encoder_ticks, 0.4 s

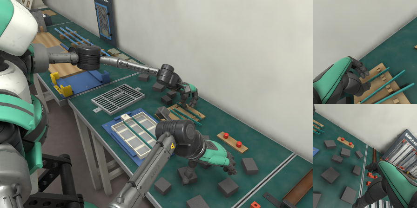R joints 91 84 -80 122 66 -63 42, 497 -316 142, 0 0 -100, 100 1 0, 96, tips 15 -12 123, 21 106 124, 4 106 125, -13 107 122, -28 104 102. L joints 83 21 -82 72 37 -70 71, 680 81 43, 7 1 -100, -97 -23 -7, 15, tips 15 -32 124, 23 -62 125, 6 -62 125, -10 -40 66, -21 -39 59. Torso joints 214. Base. Camera 215 -658 670, 32 75 -58, 92 -40 -2
3084,3005,1138,3433,2804,1329,2530,96,15,-12,123,21,106,124,4,106,125,-13,107,122,-28,104,102,2989,2292,1120,2866,2464,1247,2857,15,15,-32,124,23,-62,125,6,-62,125,-10,-40,66,-21,-39,59,214,0,0,2048

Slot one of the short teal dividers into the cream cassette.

3084,3005,1138,3433,2804,1329,2530,96,15,-12,123,21,106,124,4,106,125,-13,107,122,-28,104,102,2973,2285,1117,2850,2454,1266,2859,15,15,-32,124,23,-62,125,6,-62,125,-10,-40,66,-21,-39,59,214,0,0,2048
